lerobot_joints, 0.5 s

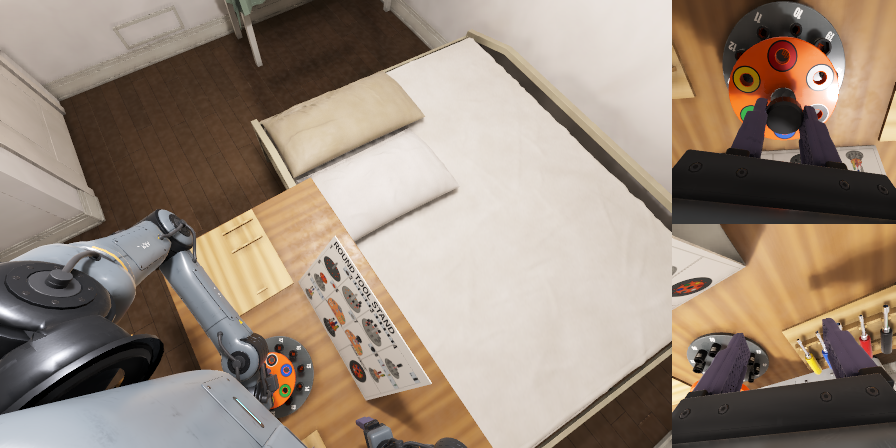R joints 43 49 -120 123 -36 -44 -1, 63 -173 171, -20 15 -97, -60 -80 0, 80. L joints 20 35 -110 119 -39 -77 109, 6 109 161, 0 0 -100, 57 82 0, 37. Torso joints 746. Base. Camera 204 34 1013, 29 22 -93, 61 -79 0
{"right_j1.pos": 43.3, "right_j2.pos": 49.4, "right_j3.pos": -120.3, "right_j4.pos": 123.3, "right_j5.pos": -36.5, "right_j6.pos": -43.5, "right_j7.pos": -1.1, "right_grip.pos": 85, "left_j1.pos": 20.2, "left_j2.pos": 35.3, "left_j3.pos": -109.6, "left_j4.pos": 118.7, "left_j5.pos": -38.9, "left_j6.pos": -76.6, "left_j7.pos": 109.1, "left_grip.pos": 39, "t1.pos": 745.9, "forward.pos": 0.0, "left.pos": 0.0, "turn_left.pos": 0.0}

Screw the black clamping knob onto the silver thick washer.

{"right_j1.pos": 43.3, "right_j2.pos": 49.4, "right_j3.pos": -120.3, "right_j4.pos": 123.3, "right_j5.pos": -36.5, "right_j6.pos": -43.5, "right_j7.pos": -1.1, "right_grip.pos": 85, "left_j1.pos": 21.6, "left_j2.pos": 34.1, "left_j3.pos": -111.6, "left_j4.pos": 116.6, "left_j5.pos": -37.0, "left_j6.pos": -75.1, "left_j7.pos": 108.9, "left_grip.pos": 28, "t1.pos": 745.9, "forward.pos": 0.0, "left.pos": 0.1, "turn_left.pos": 0.0}
